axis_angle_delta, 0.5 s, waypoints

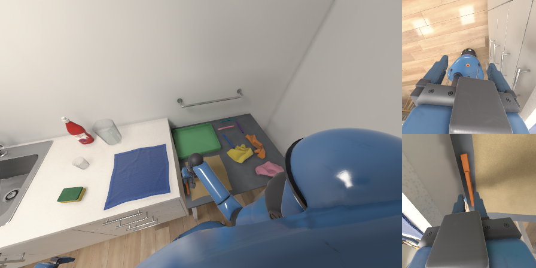R 416 -90 845, 4 26 -97, -16 -95 -26, 24. L 251 515 878, 0 0 -100, 85 -53 0, 94. Base. Head -25 50. Camera 100 -33 1651, 58 -27 -77, -42 -91 0

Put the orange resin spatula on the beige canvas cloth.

right position: 0.3 0.7 -4.1; rotation: -0.97 0.19 -0.16 2.9; gripper: 2.2
left position: 0.1 0.0 -0.1
head: 0.2 0.1
